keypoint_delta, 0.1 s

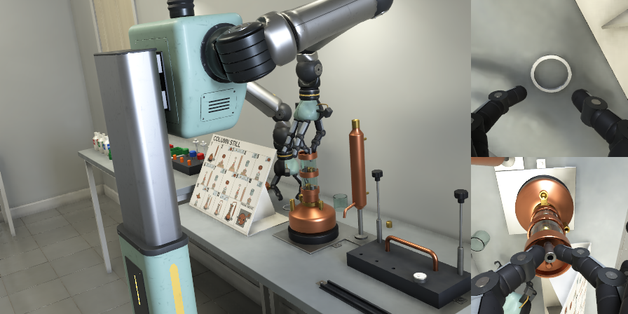R 186 378 1443, -6 100 -1, -83 -6 -55, 6, tips 0 -13 144, 23 80 144, 0 11 146, -23 83 144. L 131 629 1726, 1 100 0, -99 1 12, 45, tips 0 32 145, 23 -99 132, 0 -31 146, -23 -99 132. Base. Camera 674, -3 26 97, 99 11 0

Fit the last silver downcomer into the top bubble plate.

R500502500495500497506501504t500510496i500500500m500485493r500505496 L500500500495500501504500499t500501500i500497498m500500501r500496496 B500500500
